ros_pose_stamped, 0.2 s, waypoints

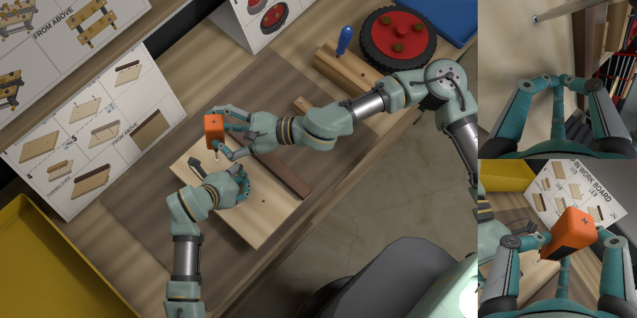R 658 20 228, 73 56 -38, 61 -79 -1, 58, tips 0 -18 142, 37 31 148, -28 35 147. L 581 19 78, 1 -70 -71, 35 -66 66, 0, tips 0 11 145, 5 -1 143, -8 -2 146. Base. Camera 270 342 1345, 26 -26 -93, -71 -70 0
right_pose: {position: {x: 0.6577, y: 0.0201, z: 0.2276}, orientation: {x: -0.787, y: -0.264, z: -0.527, w: 0.182}}
right_gripper: {position: 0.0584}
right_thumb: {thumb_x: 0.0000, thumb_y: -0.0182, thumb_z: 0.1419}
right_index: {index_x: 0.0373, index_y: 0.0306, index_z: 0.1476}
right_middle: {middle_x: -0.0282, middle_y: 0.0354, middle_z: 0.1471}
left_pose: {position: {x: 0.5811, y: 0.0191, z: 0.0776}, orientation: {x: 0.910, y: 0.164, z: -0.062, w: 0.376}}
left_gripper: {position: 0.0000}
left_thumb: {thumb_x: 0.0000, thumb_y: 0.0107, thumb_z: 0.1454}
left_index: {index_x: 0.0048, index_y: -0.0011, index_z: 0.1434}
left_middle: {middle_x: -0.0079, middle_y: -0.0020, middle_z: 0.1458}
base: {forward: 0.0000, left: 0.0000, turn_left: 0.000}

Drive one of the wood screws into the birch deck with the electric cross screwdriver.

right_pose: {position: {x: 0.6619, y: 0.0172, z: 0.2091}, orientation: {x: -0.797, y: -0.255, z: -0.520, w: 0.172}}
right_gripper: {position: 0.0429}
right_thumb: {thumb_x: 0.0000, thumb_y: 0.0094, thumb_z: 0.1244}
right_index: {index_x: 0.0235, index_y: 0.0091, index_z: 0.1449}
right_middle: {middle_x: -0.0226, middle_y: 0.0108, middle_z: 0.1447}
left_pose: {position: {x: 0.5820, y: 0.0191, z: 0.0717}, orientation: {x: 0.909, y: 0.166, z: -0.066, w: 0.376}}
left_gripper: {position: 0.0001}
left_thumb: {thumb_x: 0.0000, thumb_y: 0.0096, thumb_z: 0.1444}
left_index: {index_x: 0.0045, index_y: -0.0058, index_z: 0.1441}
left_middle: {middle_x: -0.0040, middle_y: -0.0010, middle_z: 0.1437}
